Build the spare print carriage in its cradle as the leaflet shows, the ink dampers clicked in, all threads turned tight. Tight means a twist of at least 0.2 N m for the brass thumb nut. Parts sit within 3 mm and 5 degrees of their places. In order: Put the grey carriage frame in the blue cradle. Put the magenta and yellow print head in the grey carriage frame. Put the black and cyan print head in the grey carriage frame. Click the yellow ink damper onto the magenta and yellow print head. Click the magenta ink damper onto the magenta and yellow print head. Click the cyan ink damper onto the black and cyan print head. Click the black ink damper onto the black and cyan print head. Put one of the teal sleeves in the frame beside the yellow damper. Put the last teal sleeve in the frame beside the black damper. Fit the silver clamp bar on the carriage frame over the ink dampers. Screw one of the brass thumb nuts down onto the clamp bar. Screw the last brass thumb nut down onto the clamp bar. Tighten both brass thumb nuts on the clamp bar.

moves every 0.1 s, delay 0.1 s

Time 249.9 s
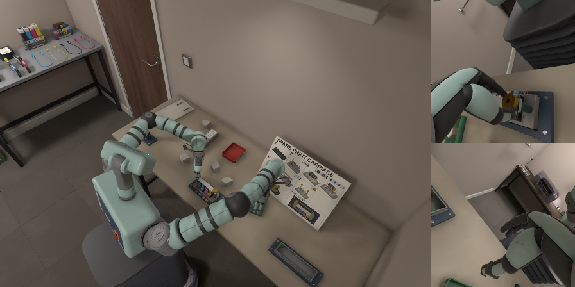C547 R549784412500600500443500418063t513502605i518577606m503577605e516721378 L472803469500600500518500598012t514477604i513443605m506462555e412747517

L498499498501556500500t500491498i501510497m500500498
L498499499501555499500t500490497i501511497
L497499499500555499500t500489497i502512497
L497499500500555500500t500491498i502510498
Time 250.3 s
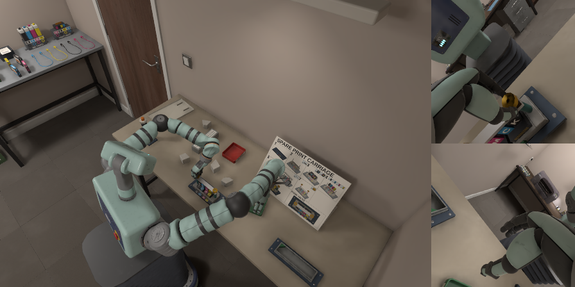C547 R549784412500600500443500418063t513502605i518577606m503577605e516721378 L472803468501600499586499551011t514477604i512444605m506462553e429740504

L497499500501556500500t500495499i501506499
L497499500501556500500t500496499i501505499m500500501
L497499501500555500500
L498499501500555500500m500500502
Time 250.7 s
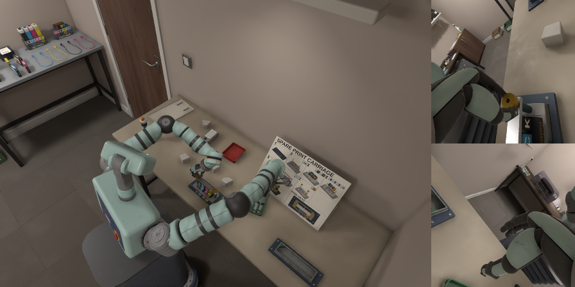C547 R549784411500600500443500418063t513502605i518577606m503577605e516721378 L471803468500600499595500469012t514477604i512443605m506462554e436729491

L498499501500555500500
L498499501500555500500
L498498501500554500500t499494499i501507498
L499498501500554500500t499493499i501508498m500500499
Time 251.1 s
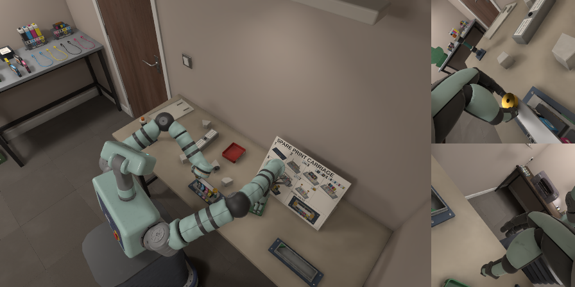C547 R549784412499600500443500418063t513502605i518577606m503577605e516722378 L471803468499600500540500408012t514478604i512443605m506462555e435718487

L499499501499554500500t500492498i502509498
L499499501499554500500t500491498i502510498m500500498
L499499501500554499500t501490497i502512497
L500499501500554499500t501489497
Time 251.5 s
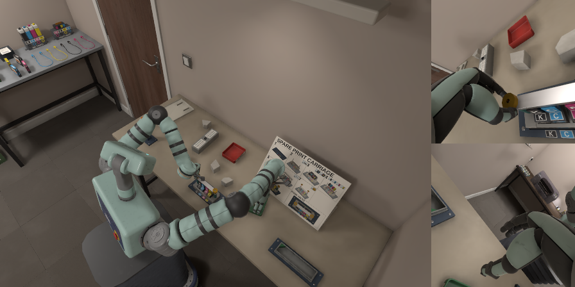C547 R549784412500600500443500418063t513502605i518577606m503577605e516722378 L471804469499600500457500410011t513477604i513444605m506462553e426711492

L500499500499554500500t501488497i502513496
L500498500499554500500
L500498500500551500500
L499499499500531500500
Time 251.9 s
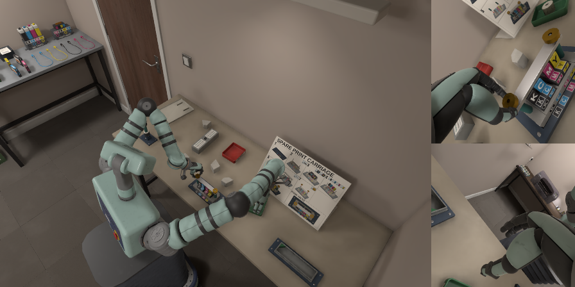C547 R549784412500600500443500418063t513502605i518577606m503577605e516722378 L471804469499600501405499470011t513477604i513444605m506462553e411711504

L499499499499510499500
hold
hold
L500499498t500493498i501508498
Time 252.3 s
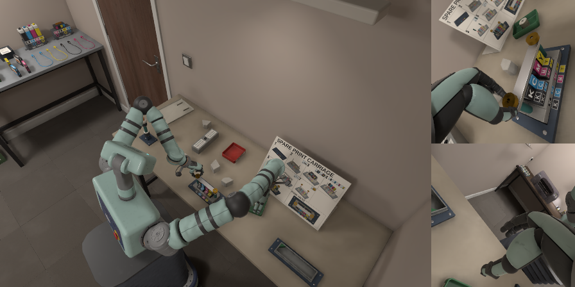C547 R549784412500600500443500418063t513502605i518577606m503577605e516721378 L471804469500600500402500479011t513476604i513444605m506462553e409712506

L500499497500498501500t500498500i500503500
L500497498500492501500t501500500i500499500
L500496498500483500500t501501500i500499500
L500497498500467500500t501501500i500499500
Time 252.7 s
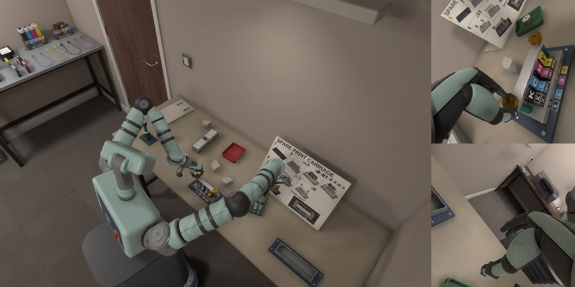C547 R549784412500600500443500418063t513502605i518577606m503577605e516722378 L471803469499600500406499466014t512479605i512442605m506462553e412711504

L499497499500453500500t501502500i500498500
L499497499501447500500t501505500i500496500m500500501
L499498499501445500500m500501505
L499499499501445500500t500503500m500500505
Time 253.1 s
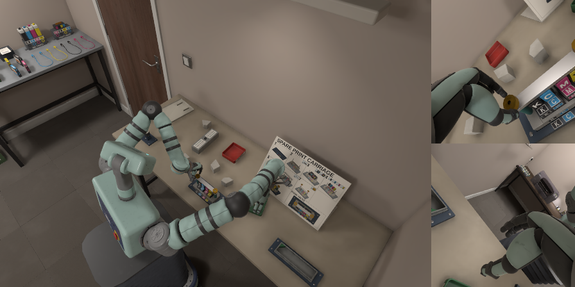C547 R549784412500600500443500418063t513502605i518577606m503577605e516722378 L472803469499600499455499411019t513483605i512439605m506463555e425711493

L498499499500445500500i500498500m499500505
L498499499500445500500m499500505
L498499500501446500500t499500500
L498499499500447500500m500500502
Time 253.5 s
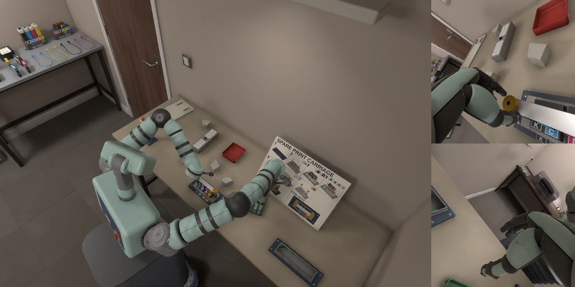C547 R549784412500600500443500418063t513502605i518577606m503577605e516722378 L471803469500600499537500407021t513484605i512437605m505463561e434717487

L498499499500447500500m500500501
L498499500500447500500
L499499500500447500500m500500501
L499499500500447500500
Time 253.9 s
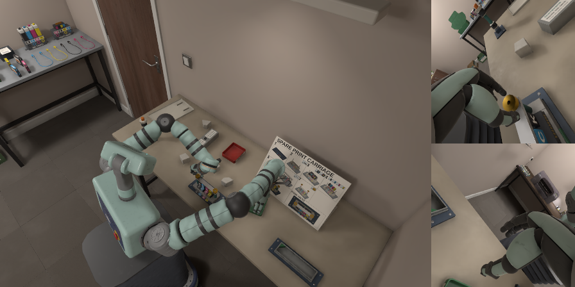C547 R549784412500600501443500418063t513502605i518577606m503577605e516721378 L471803468500600500593499464021t513484605i512437605m505464562e437727490

L498499500500447500500
L498499500500446500500
L498499500500447500500
L499499500500447499500
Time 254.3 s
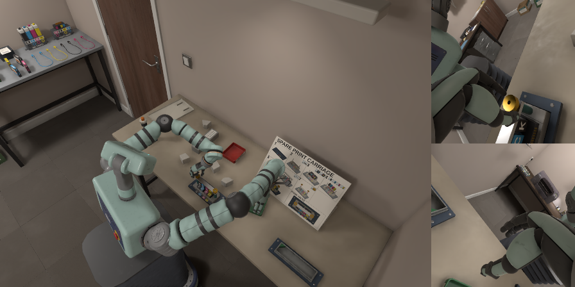C547 R549784412500600500443500418063t513502605i518577606m503577605e516721378 L472803468500600500589500545021t513484605i512437605m505464562e430737502

L499499500500447499500
L498499500500446500500
L499499500500446499500
L499499500500446499500
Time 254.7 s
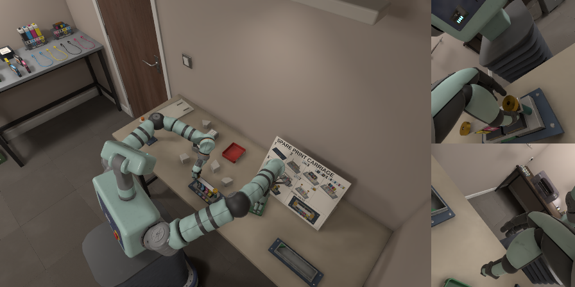C547 R549784412500600500443500418063t513502605i518577606m503577605e516721378 L472803468500600501527499596021t512484605i512437605m505463562e414745515

L499499500500446499500
L499499500500447499500
L499498499500450498500
L499498498500464498500
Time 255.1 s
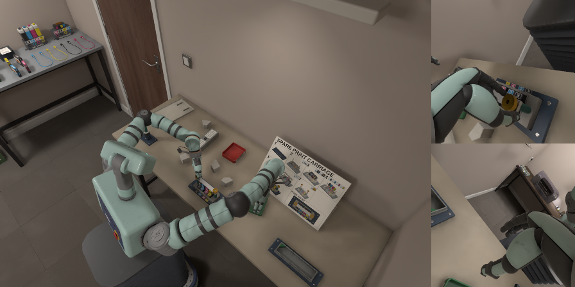C547 R549784412500600500443500418063t513502605i518577606m503577605e516721378 L472803469499600502449498586021t512484605i512437605m505463562e399745522

L499499498499478499500
L500500499499485500500
L500500499500487500500e497501501
L499500499500487500500e496505502
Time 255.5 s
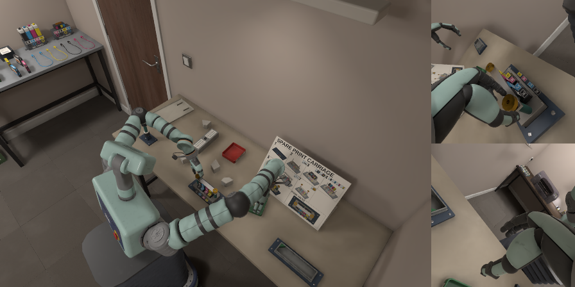C547 R549784412500600500443500418063t513502605i518577606m503577605e516722378 L472803469499600501427499569021t512484605i512437605m505463562e395743522

L498499498500486500500e497516502
L499500495501488500500e497547503
L499500498501489499500e495572499
L499499503500492499500e495552497
